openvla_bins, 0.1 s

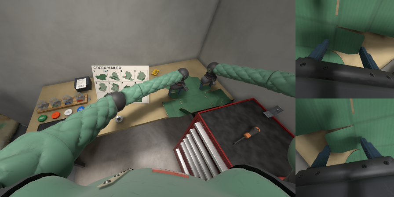R 511 -105 1026, 11 58 81, -96 28 -7, 82. L 226 -42 981, -10 63 77, -96 15 -24, 82. Base. Head -2 52. Camera 789, 0 -61 -79

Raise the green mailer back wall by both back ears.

135 130 132 125 122 133 186 122 131 129 131 135 123 186 128 128 128 128 128
